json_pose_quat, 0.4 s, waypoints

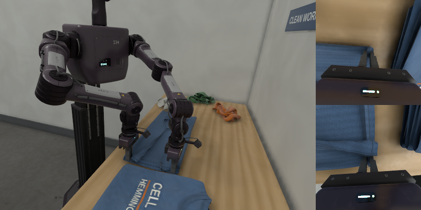R 377 -83 817, 0 0 -100, 39 -92 0, 8. L 577 0 817, 1 0 -100, 38 -92 0, 9. Base. Camera 945 -587 1372, -59 72 -36, 75 65 7
{"right": {"position": [0.377, -0.083, 0.817], "rotation": [0.001, 0.980, 0.198, 0.001], "gripper": 0.008}, "left": {"position": [0.577, 0.000, 0.817], "rotation": [0.000, 0.981, 0.195, 0.006], "gripper": 0.009}, "base": [0.000, 0.000, 0.000]}

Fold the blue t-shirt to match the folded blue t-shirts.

{"right": {"position": [0.377, -0.085, 0.814], "rotation": [-0.001, 0.980, 0.197, 0.003], "gripper": 0.006}, "left": {"position": [0.577, 0.000, 0.814], "rotation": [0.001, 0.981, 0.193, 0.004], "gripper": 0.006}}
